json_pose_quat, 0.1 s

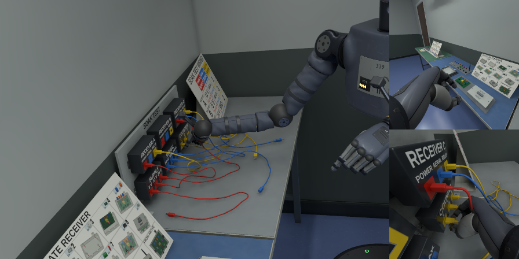R 506 -663 59, 42 -52 -74, -79 -61 -2, 1, tips 12 35 123, 16 58 126, 7 45 63, -10 42 56, -22 41 51. L 532 277 385, 41 -52 -74, -89 -40 -21, 11, tips 15 -28 124, 15 -65 126, 6 -43 74, -10 -40 66, -22 -39 59. Base. Camera 1181 954 953, -37 -82 -43, -87 47 -15
{"right": {"position": [0.506, -0.663, 0.059], "rotation": [0.150, 0.837, -0.413, 0.326], "gripper": 0.001, "thumb": [0.012, 0.035, 0.123], "index": [0.016, 0.058, 0.126], "middle": [0.007, 0.045, 0.063], "ring": [-0.010, 0.042, 0.056], "little": [-0.022, 0.041, 0.051]}, "left": {"position": [0.532, 0.277, 0.385], "rotation": [0.102, 0.764, -0.537, 0.342], "gripper": 0.011, "thumb": [0.015, -0.028, 0.124], "index": [0.015, -0.065, 0.126], "middle": [0.006, -0.043, 0.074], "ring": [-0.010, -0.040, 0.066], "little": [-0.022, -0.039, 0.059]}, "base": [0.000, 0.000, 0.000]}

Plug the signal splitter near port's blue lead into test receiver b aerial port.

{"right": {"position": [0.513, -0.664, 0.060], "rotation": [0.150, 0.834, -0.418, 0.326], "gripper": 0.000, "thumb": [0.018, 0.063, 0.111], "index": [0.022, 0.027, 0.110], "little": [-0.021, 0.041, 0.052]}, "left": {"position": [0.533, 0.277, 0.384], "rotation": [0.103, 0.765, -0.537, 0.341], "index": [0.015, -0.064, 0.126]}}
